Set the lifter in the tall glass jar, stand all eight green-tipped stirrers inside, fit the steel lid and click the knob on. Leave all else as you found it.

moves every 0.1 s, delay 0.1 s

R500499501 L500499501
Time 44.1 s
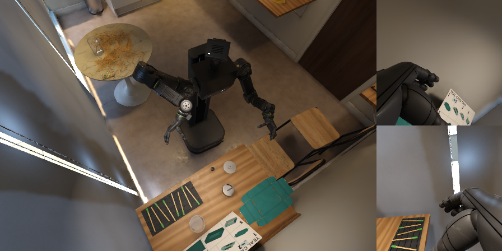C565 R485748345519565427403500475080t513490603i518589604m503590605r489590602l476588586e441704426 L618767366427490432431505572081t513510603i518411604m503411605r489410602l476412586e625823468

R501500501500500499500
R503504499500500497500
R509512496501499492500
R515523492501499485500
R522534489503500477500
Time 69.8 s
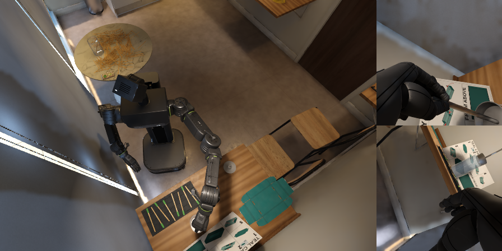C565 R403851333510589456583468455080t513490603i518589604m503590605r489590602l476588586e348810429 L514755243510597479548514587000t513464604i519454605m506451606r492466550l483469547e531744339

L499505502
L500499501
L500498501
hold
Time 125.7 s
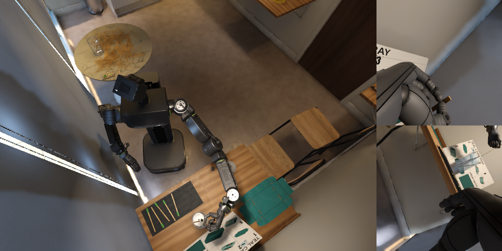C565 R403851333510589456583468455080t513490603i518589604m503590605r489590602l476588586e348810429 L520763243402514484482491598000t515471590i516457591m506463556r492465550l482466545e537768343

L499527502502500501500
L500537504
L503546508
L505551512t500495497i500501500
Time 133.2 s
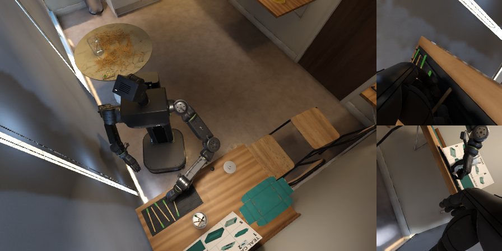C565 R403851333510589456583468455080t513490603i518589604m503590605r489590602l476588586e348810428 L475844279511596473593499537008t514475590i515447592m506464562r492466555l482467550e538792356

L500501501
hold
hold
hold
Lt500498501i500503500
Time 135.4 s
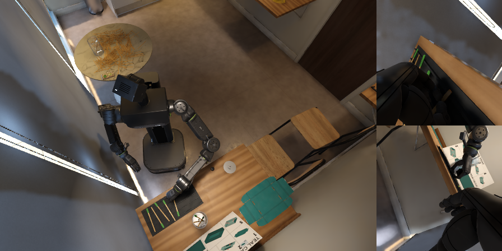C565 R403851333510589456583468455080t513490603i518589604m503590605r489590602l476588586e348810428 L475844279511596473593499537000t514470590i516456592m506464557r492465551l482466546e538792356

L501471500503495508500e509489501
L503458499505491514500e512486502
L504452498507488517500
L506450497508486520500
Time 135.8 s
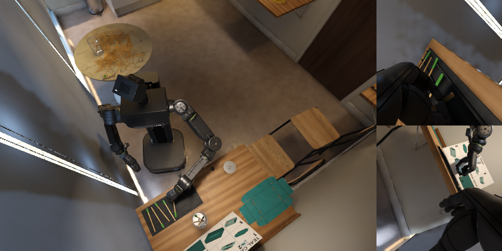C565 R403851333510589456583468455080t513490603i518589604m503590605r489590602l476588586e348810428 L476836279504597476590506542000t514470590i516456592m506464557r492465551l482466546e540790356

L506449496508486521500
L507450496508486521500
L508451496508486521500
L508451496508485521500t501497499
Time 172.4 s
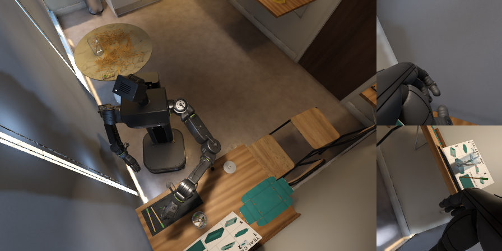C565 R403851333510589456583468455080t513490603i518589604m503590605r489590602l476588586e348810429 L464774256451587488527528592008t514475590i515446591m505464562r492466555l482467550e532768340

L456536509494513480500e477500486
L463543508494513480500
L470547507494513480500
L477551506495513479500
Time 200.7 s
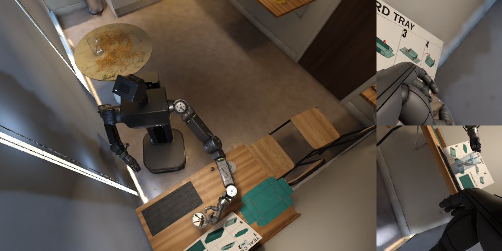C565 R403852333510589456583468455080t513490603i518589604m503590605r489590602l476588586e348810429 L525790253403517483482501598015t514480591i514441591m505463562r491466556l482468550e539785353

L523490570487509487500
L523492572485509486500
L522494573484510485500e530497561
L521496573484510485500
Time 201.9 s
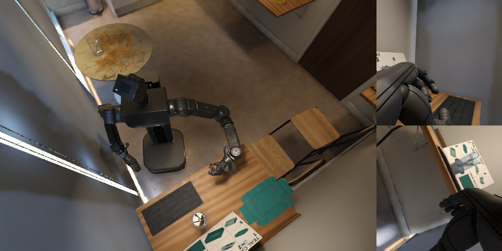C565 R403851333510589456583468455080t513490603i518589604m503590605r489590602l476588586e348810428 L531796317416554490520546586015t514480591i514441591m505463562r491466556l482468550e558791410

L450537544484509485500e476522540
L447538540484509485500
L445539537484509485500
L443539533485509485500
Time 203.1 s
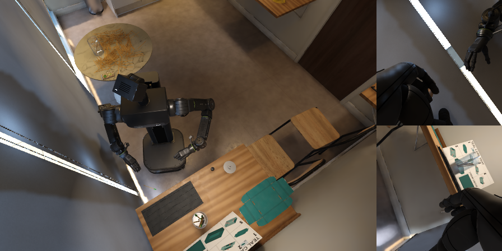C565 R403851334510589456583468455080t513490603i518589604m503590605r489590602l476588586e348810428 L479834347446581476567559546015t514480591i514441591m505463562r491466556l482468550e536806437

L471519509495503495500
L484510505
hold
hold
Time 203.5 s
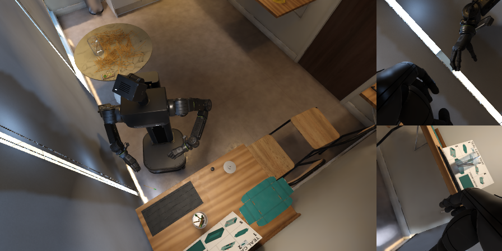C565 R403851334510589456583468455080t513490603i518589604m503590605r489590602l476588586e348810428 L470840350450582472572557540015t514480591i514441591m505463562r491466556l482468550e531809439

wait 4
L501501499
hold
L501501499
hold
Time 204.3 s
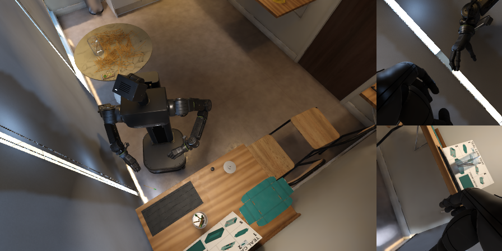C565 R403851334510589456583468455080t513490603i518589604m503590605r489590602l476588586e348810428 L470841350450582473572557540015t514480591i514441591m505463562r491466556l482468550e531810439

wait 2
B498507500
B494521500
B490536500
B487547501
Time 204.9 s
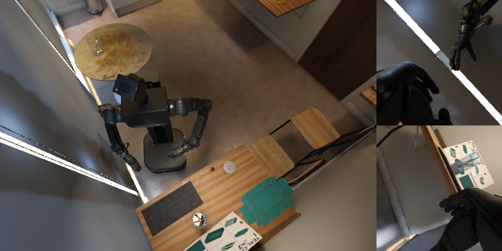C565 R405852335511589456583468455080t513490603i518589604m503590605r489590602l476588586e352810430 L472841351451583473572556540015t514480591i514441591m505463562r491466556l482468550e535810440

B486552501
B486551500
B488543500
B491531500
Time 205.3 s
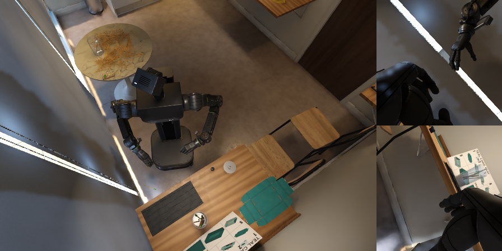C565 R427851344510589456583468455080t513490603i518589604m503590605r489590602l476588586e372810438 L494841360450582472572557540015t514480591i514441591m505463562r491466556l482468550e555810449

B495516500
hold
hold
hold
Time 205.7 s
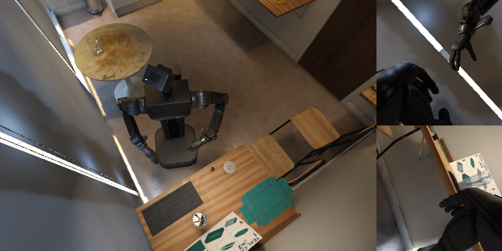C565 R435851348510589456583468455080t513490603i518589604m503590605r489590602l476588586e380810442 L502841364450582472572557540015t514480591i514441591m505463562r491466556l482468550e563810452

hold
hold
hold
hold
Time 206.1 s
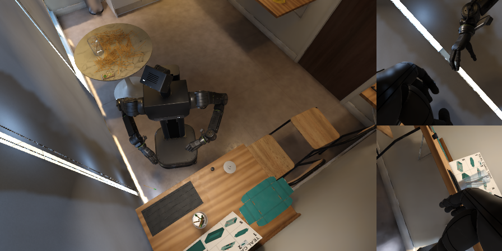C565 R435851347510589456583468455080t513490603i518589604m503590605r489590602l476588586e380810442 L502841363450582472572557540015t514480591i514441591m505463562r491466556l482468550e563810452

hold
hold
R500502500 L500502500
R500506500e500506500 L500506500e500506500
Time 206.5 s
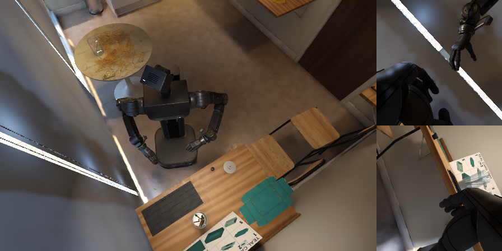C565 R435851347510589456583468455080t513490603i518589604m503590605r489590602l476588586e380810442 L502841363450582472572557540015t514480591i514441591m505463562r491466556l482468550e563810452

R500511500e500512500 L500511500e500512500
R500517500e500518500 L500516500e500518500
R500521500e500522500 L500521500e501522500
R500526500e500525500 L500526500e500525500
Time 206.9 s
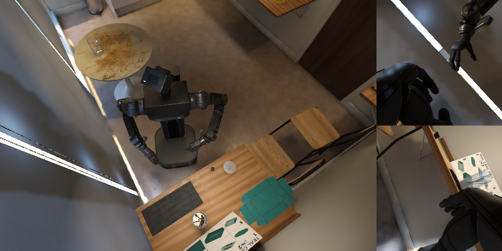C565 R435854347510589456583468455080t513490603i518589604m503590605r489590602l476588586e380813442 L502844363450582472572557540015t514480591i514441591m505463562r491466556l482468550e562812452

R500530500e500527500 L500530500e499528500
R500533500e500528499 L500533500e498529500
R500531500e500528500 L500531500e499529500
R500531500e500528500 L500530500e499529500
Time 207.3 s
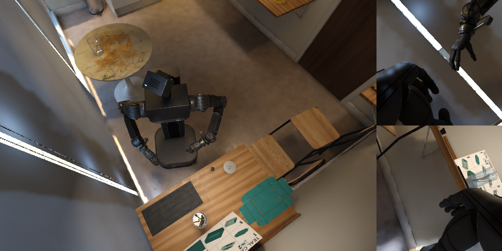C565 R435863347510589456583468455080t513490603i518589604m503590605r489590602l476588586e380821442 L502853363450582472572557540015t514480591i514441591m505463562r491466556l482468550e562821452

R500529500e500528500 L500529500e500529500
R500529500e500529500 L500529500e500529500
R500528500e500529500 L500529500e500529500
R500529500e500529500 L500529500e500529500
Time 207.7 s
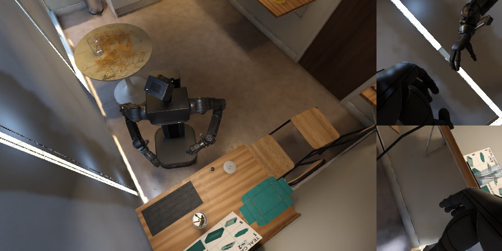C565 R435873347510589456583468455080t513490603i518589604m503590605r489590602l476588586e380830442 L502862363450582472572557540015t514480591i514441591m505463562r491466556l482468550e562830452

R500528500e500529500 L500528500e500529500
R500529500e500529500 L500529500e500529500
R500528500e500529500 L500528500e500529500
R500529500e500529500 L500529500e500529500
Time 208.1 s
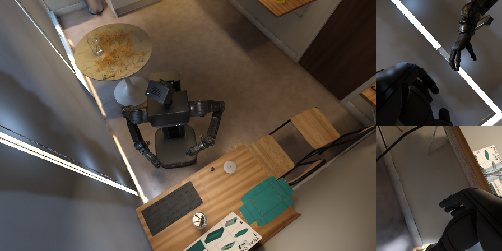C565 R435882347510589456583468455080t513490603i518589604m503590605r489590602l476588586e380839442 L502871363450582472572557540015t514480591i514441591m505463562r491466556l482468550e562839452

R500528500e500529500 L500528500e500529500
R500528500e500529500 L500528500e501529500
R500529500e500529500 L500529500e500529500
R499528500e500529500 L500528500e501529500
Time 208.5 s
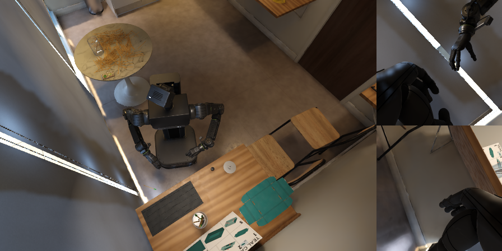C565 R435891347510589456583468455080t513490603i518589604m503590605r489590602l476588586e380848442 L502881363450582472572557540015t514480591i514441591m505463562r491466556l482468550e562848452

R499529500e500529500 L500529500e500529500
R500528500e500529500 L500528500e500529500
R500529500e501529500 L500529500e500529500
R500530500e501529500 L499530500e500529500
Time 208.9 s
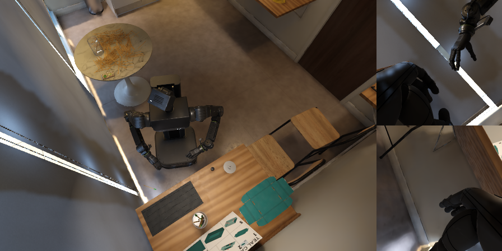C565 R435901347510589456583468455080t513490603i518589604m503590605r489590602l476588586e380860442 L502891363450582472572557540015t514480591i514441591m505463562r491466556l482468550e562860452

R500528500e500529500 L499528500e500529500
R500529500e500529500 L500529500e500529500
R500529500e500529500 L500529500e500529500
R500529500e500529500 L500529500e500529500
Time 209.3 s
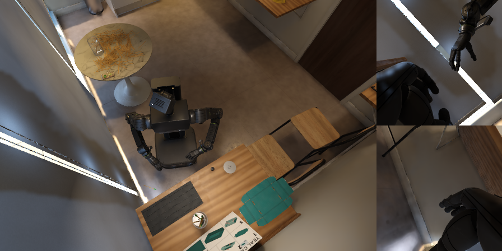C565 R435909347510589456583468455080t513490603i518589604m503590605r489590602l476588586e380867442 L502899363450582472572557540015t514480591i514441591m505463562r491466556l482468550e562867452

R500529500e500529500 L500529500e500529500
R500528500e500529500 L500528500e500529500
R500528500e500529500 L500528500e500529500
R500529500e500529500 L500529500e500529500
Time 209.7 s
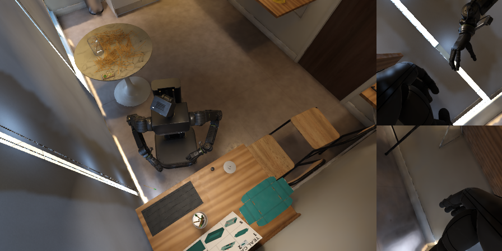C565 R435919347510589456583468455080t513490603i518589604m503590605r489590602l476588586e380876442 L502908363450582472572557540015t514480591i514441591m505463562r491466556l482468550e562876452

R500529500e500529500 L500528500e500529500
R500527500e500529500 L500527500e501528500
R500524500e500528501 L500524500e502528500
R500520500e500526501 L500520500e503525500
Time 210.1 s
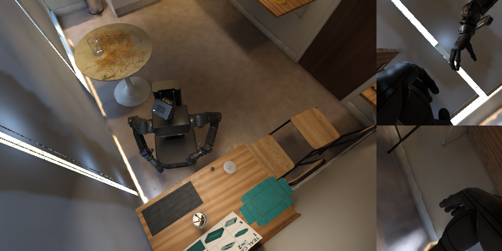C565 R435929347510589456583468455080t513490603i518589604m503590605r489590602l476588586e380887442 L502918363450582472572557540015t514480591i514441591m505463562r491466556l482468550e562887452

R500516500e500520501 L500516500e502519500
R500511500e500513500 L500510500e501512500
L500506500
hold
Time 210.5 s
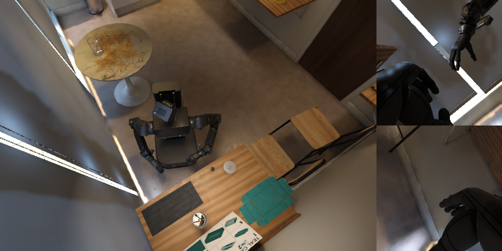C565 R435933347510589456583468455080t513490603i518589604m503590605r489590602l476588586e380892442 L502922363450582472572557540015t514480591i514441591m505463562r491466556l482468550e563891452

hold
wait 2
R500501500 L500501500
R500505500e500504500 L500505500e500505500
R500511500e500511500 L500511500e500511500
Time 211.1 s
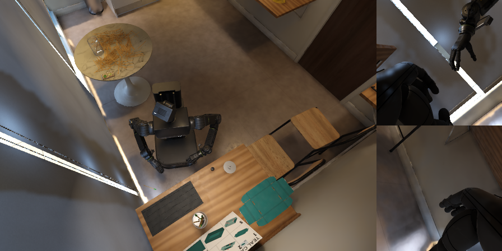C565 R435934347510589456583468455080t513490603i518589604m503590605r489590602l476588586e380893442 L502923363450582472572557540015t514480591i514441591m505463562r491466556l482468550e563892452

R500519500e500519500 L500519500e500519500
R500526500e500525500 L500526500e500525500
R500532500e500528499 L500533500e498529500
R500534500e500529499 L500534500e498530500
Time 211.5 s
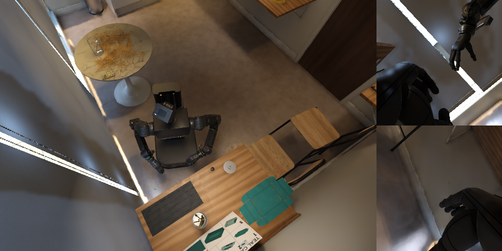C565 R435939347510589456583468455080t513490603i518589604m503590605r489590602l476588586e380897442 L502928363450582472572557540015t514480591i514441591m505463562r491466556l482468550e562897452

R500532500e500529500 L500532500e499530500
R500530500e500529500 L500530500e500529500
R500529500e500529500 L500529500e500529500
R500529500e500529500 L500529500e500529500
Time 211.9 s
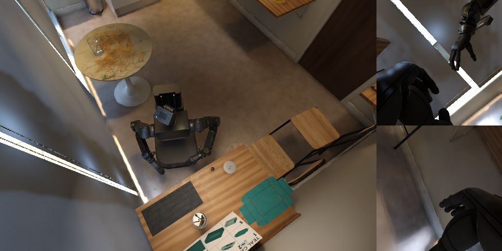C565 R435949347510589456583468455080t513490603i518589604m503590605r489590602l476588586e380906442 L502939363450582472572557540015t514480591i514441591m505463562r491466556l482468550e562906452

R500529500e500529500 L500529500e500529500
R500529500e500529500 L500528500e500529500
R500528500e500529500 L500528500e500529500
R500528500e500529500 L500528500e500529500
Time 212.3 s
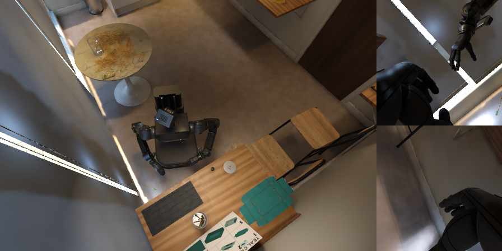C565 R435958347510589456583468455080t513490603i518589604m503590605r489590602l476588586e380915442 L502948363450582472572557540015t514480591i514441591m505463562r491466556l482468550e562915452

R500528500e500529500 L500528500e500529500
R499529500e500529500 L500528500e500529500
R499529500e500529500 L500529500e500529500
R500527500e500529501 L500527500e501528500
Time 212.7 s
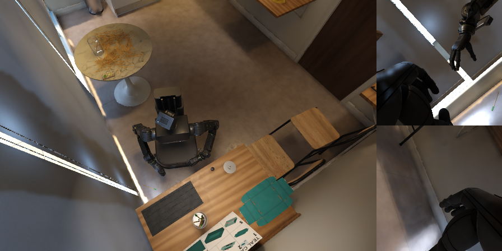C565 R435967347510589456583468455080t513490603i518589604m503590605r489590602l476588586e380925442 L502957363450582472572557540015t514480591i514441591m505463562r491466556l482468550e562925452

R500522500e500528501 L500522500e502527500
R500514500e500520501 L500514500e502519500
Le502510500
hold
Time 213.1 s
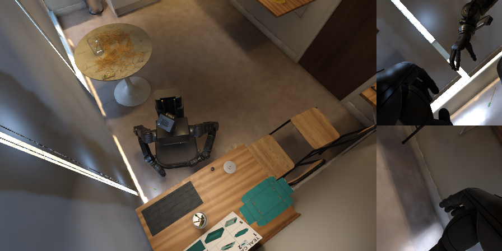C565 R435975347510589456583468455080t513490603i518589604m503590605r489590602l476588586e380933442 L502964363450582472572557540015t514480591i514441591m505463562r491466556l482468550e562933452

hold
hold
Rm500499500
Ri498500500m500487500r500493501l500499501
Ri497500500m500460488r500468497l501483506
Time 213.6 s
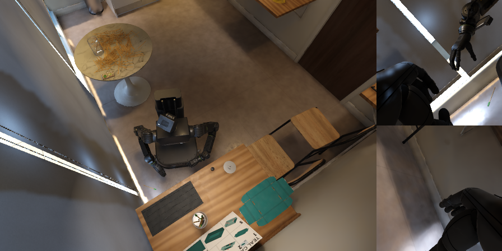C565 R435975347510589456583468455080t513490603i518589604m503589605r489590602l476588586e380934442 L502965363450582472572557540015t514480591i514441591m505463562r491466556l482468550e563934452

Ri496500500m501454471r501447475l505456499
Ri497500500m502465460r502455458l506447476
Rm502485469r501477462l504465460
Ri499500500r501495479
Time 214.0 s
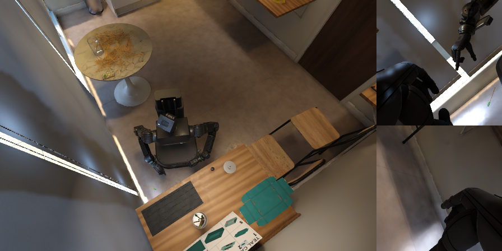C565 R435975347510589456583468455062t513490603i514589604m505539572r491535571l482536576e380934442 L502965363450582472572557540015t514480591i514441591m505463562r491466556l482468550e563934452

Rr500499494l500500485
Rr500500498l501500498
R501500500r500501497l500500498
R504501497500500497500
R509502493499501492500r500501497
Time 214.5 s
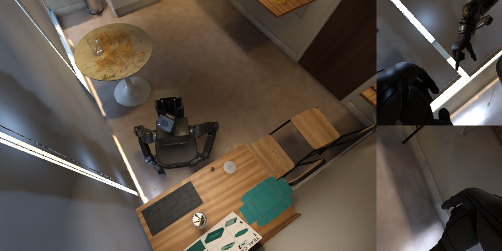C565 R435975347510589456583468455061t513489603i513589604m505537563r491533558l482532552e380934442 L502965363450582472572557540015t514480591i514441591m505463562r491466556l482468550e563934452

R514503487498502486500r500500498
R518504480498505480500r500500499e502512483
R519506472498509476500e503515477
R516510463499514472500e504518471
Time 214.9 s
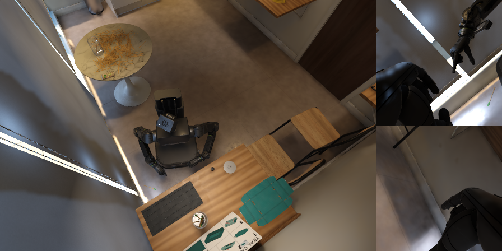C565 R440976343523586454576455453061t513489603i513589604m505537563r491534556l482533550e380937437 L502965363450582472572557540015t514480591i514441591m505463562r491466556l482468550e563934452

R509517455501519472500e503519465
R498526448505526473500e503519460
R486539445510532477500e503518456
R473553446515537483500e503516454
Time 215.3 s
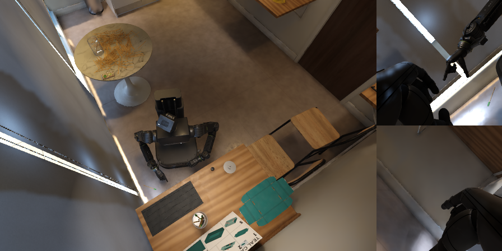C565 R443980331537578449552438442061t513489603i513589604m505537563r491534556l482533550e381942429 L502965363450582472572557540015t514480591i514441591m505463562r491466556l482468550e563934452

R462567451521539490500e503513453
R452578461527540496500e503510452
R446584474532539502500e501507452
R444583487534536507500
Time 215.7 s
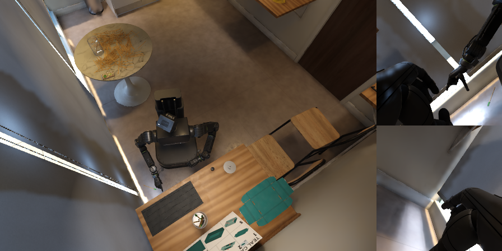C565 R434998314530582451514446417061t513489603i513589604m505537563r491534556l482533550e383947414 L502965363450582472572557540015t514480591i514441591m505463562r491466556l482468550e563934452

R446576499535531510500
R450565508533526511500
R457551513530521510500
R466537514525516508500
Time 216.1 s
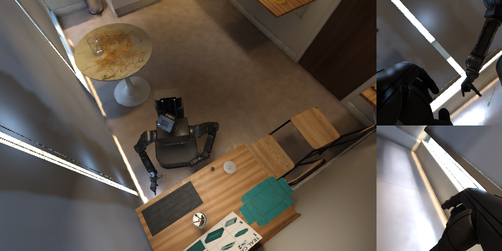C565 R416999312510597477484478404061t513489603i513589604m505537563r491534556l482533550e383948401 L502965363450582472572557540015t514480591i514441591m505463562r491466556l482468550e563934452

R477524512518511506500
R487514508511506503500
hold
R498502501502501501500
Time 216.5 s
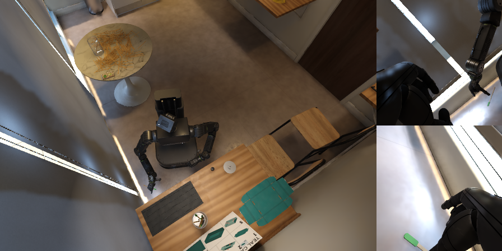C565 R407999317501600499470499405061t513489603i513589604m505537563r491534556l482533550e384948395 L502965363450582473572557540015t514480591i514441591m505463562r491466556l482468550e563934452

hold
hold
hold
R500503500t500503501i500497501
